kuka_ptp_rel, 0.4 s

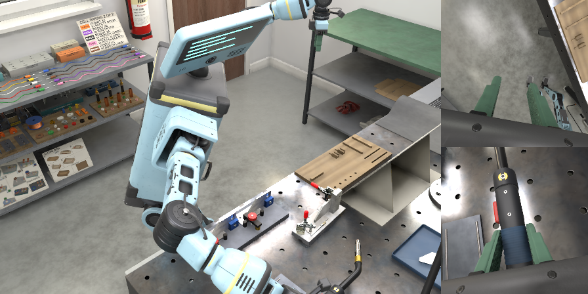R joints 80 100 -87 77 143 -56 -85, 361 -650 96, 48 40 -78, 64 -77 0, 35. L joints 135 40 -99 53 102 -109 7, 573 406 382, 0 0 -100, -10 -99 0, 40. Torso joints 472. Base. Camera 100 -1292 1125, 2 80 -59, 100 -4 -2

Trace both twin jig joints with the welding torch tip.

R: PTP_REL {A1 -0.17, A2 1.10, A3 4.74, A4 -1.54, A5 -0.20, A6 -4.46, A7 12.97}
R: GRIP(0.0)
